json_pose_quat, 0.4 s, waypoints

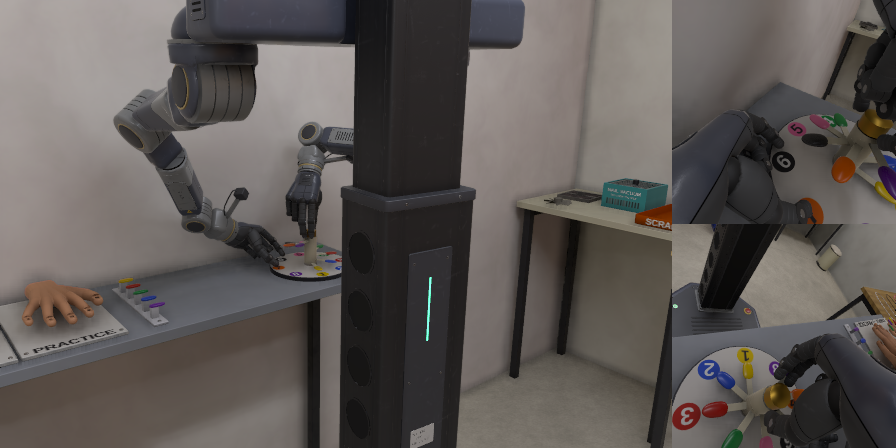R 446 -164 820, 0 0 -100, -73 69 0, 35, tips 15 22 124, 24 72 126, 7 72 126, -10 40 66, -22 39 59. L 501 -101 745, -45 -56 -70, -77 64 -1, 44, tips 18 -7 124, 15 -88 124, 6 -43 74, -10 -40 66, -21 -39 60. Base. Camera -789 551 1213, 81 -52 -26, -54 -84 1
{"right": {"position": [0.446, -0.164, 0.820], "rotation": [0.000, 0.396, -0.918, 0.000], "gripper": 0.035, "thumb": [0.015, 0.022, 0.124], "index": [0.024, 0.072, 0.126], "middle": [0.007, 0.072, 0.126], "ring": [-0.010, 0.040, 0.066], "little": [-0.022, 0.039, 0.059]}, "left": {"position": [0.501, -0.101, 0.745], "rotation": [0.350, 0.389, -0.835, 0.172], "gripper": 0.044, "thumb": [0.018, -0.007, 0.124], "index": [0.015, -0.088, 0.124], "middle": [0.006, -0.043, 0.074], "ring": [-0.010, -0.040, 0.066], "little": [-0.021, -0.039, 0.060]}, "base": [0.000, 0.000, 0.000]}

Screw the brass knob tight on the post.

{"right": {"position": [0.447, -0.165, 0.819], "rotation": [0.001, 0.395, -0.919, 0.000], "gripper": 0.024, "thumb": [0.015, 0.027, 0.124], "index": [0.024, 0.066, 0.126], "middle": [0.007, 0.066, 0.126], "little": [-0.021, 0.039, 0.060]}, "left": {"position": [0.499, -0.100, 0.735], "rotation": [0.347, 0.393, -0.836, 0.162], "gripper": 0.059, "thumb": [0.012, 0.004, 0.123], "index": [0.010, -0.097, 0.123], "ring": [-0.010, -0.041, 0.066]}}
